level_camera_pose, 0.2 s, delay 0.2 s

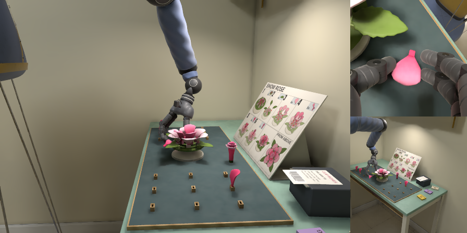R -27 335 985, -41 83 -37, -80 -13 58, 36, tips 0 -30 176, 15 27 178, -15 29 178. Base. Camera 1174, 0 23 97, 100 2 0
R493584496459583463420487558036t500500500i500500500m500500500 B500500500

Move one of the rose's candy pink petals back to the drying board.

R493583496459583463420487558021t500503499m500496500
